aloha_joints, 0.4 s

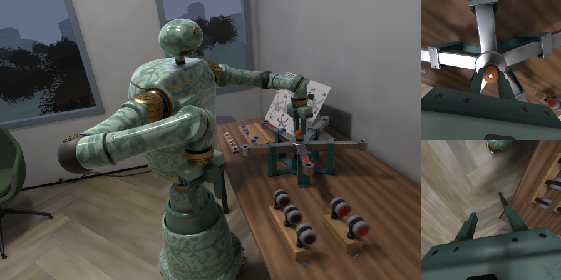R joints 85 89 -67 118 -128 122 -169, 371 -442 299, 0 0 -100, 42 91 0, 63. L joints 73 49 -66 107 116 -121 -34, 478 249 195, 1 0 -100, 79 -62 1, 30. Torso joints 300. Base. Camera 684 -954 737, -44 80 -41, 90 42 -13
[1.266, 0.859, -1.152, 1.864, 2.020, -2.109, -0.594, 0.27, 1.491, 1.559, -1.172, 2.055, -2.226, 2.130, -2.941, 0.57, 0.300, 0.000, 0.000, 0.000]

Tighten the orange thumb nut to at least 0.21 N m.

[1.266, 0.858, -1.153, 1.864, 2.021, -2.110, -0.599, 0.39, 1.491, 1.559, -1.172, 2.055, -2.226, 2.130, -2.941, 0.57, 0.300, 0.000, 0.000, 0.000]
